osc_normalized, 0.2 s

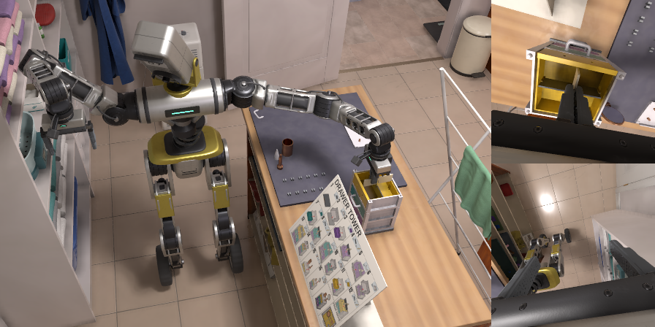R 322 -336 457, 0 0 -100, 0 -100 0, 110. L 417 594 208, 0 5 -100, -100 -2 0, 2. Base. Camera 1497 -53 1547, -67 13 -73, 20 98 -1

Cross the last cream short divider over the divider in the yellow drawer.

[0.000, 0.000, 0.000, 0.000, 0.000, 0.000, -1.00, -0.001, -0.004, -0.023, 0.000, 0.000, 0.000, 0.99, 0.000, 0.000, 0.000]
